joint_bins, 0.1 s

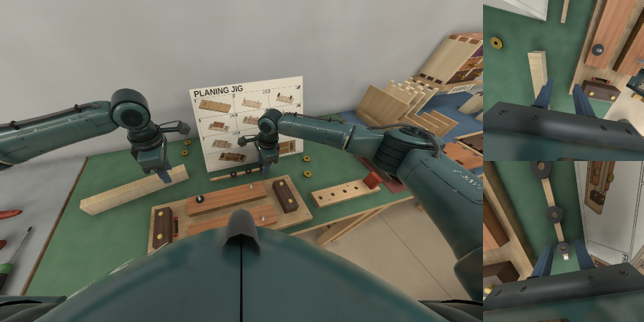R joints 74 22 -90 79 76 -81 -48, 509 -84 20, 1 1 -100, 96 27 1, 40. L joints 77 56 -79 120 83 -94 -12, 393 218 132, 1 1 -100, -96 -26 -1, 38. Torso joints 435. Base. Head 0 49. Camera 107 0 510, 66 0 -75, 0 -100 0

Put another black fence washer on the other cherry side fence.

128 128 128 128 128 128 128 1 128 128 128 128 128 128 128 87 128 128 128 128 128 128
